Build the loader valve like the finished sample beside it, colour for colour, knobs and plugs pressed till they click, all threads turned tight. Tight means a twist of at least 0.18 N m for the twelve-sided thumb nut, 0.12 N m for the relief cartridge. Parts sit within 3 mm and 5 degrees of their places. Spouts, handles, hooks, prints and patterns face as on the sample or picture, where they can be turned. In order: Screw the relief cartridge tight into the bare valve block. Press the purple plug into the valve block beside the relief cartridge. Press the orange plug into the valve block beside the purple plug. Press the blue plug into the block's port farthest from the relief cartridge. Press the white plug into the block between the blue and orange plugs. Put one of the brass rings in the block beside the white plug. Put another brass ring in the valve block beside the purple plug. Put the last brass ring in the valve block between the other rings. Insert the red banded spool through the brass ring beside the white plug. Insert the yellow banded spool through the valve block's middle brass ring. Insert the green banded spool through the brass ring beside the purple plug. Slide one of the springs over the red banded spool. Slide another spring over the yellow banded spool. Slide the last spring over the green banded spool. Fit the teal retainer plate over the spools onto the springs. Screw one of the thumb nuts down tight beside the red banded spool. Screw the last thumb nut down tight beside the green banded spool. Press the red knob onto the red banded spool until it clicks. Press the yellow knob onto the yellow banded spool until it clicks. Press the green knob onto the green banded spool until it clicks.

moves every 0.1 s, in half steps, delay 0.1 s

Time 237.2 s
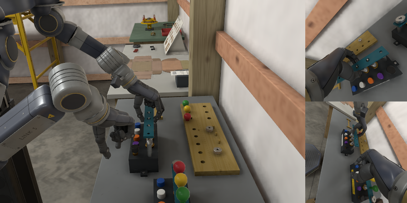C526 R471596389500600500547500589015t515525624i516568626m506543574r490540566l478539560e401589355 L491613457500600500400500500027t515474624i524432625m507432625r490458556l478458551e456585532

L498508502
L498508502
L498508502
L498508502
L498508502
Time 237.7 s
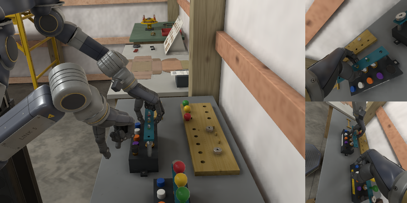C526 R471596389500600500547500589015t515525624i516568626m506543574r490540566l478539560e401589355 L491616457500600500400500500027t515474624i524432625m507432625r490458556l478458551e455586532

L498508502
L498508502
L498508502
L498508502e502498502
L496508502
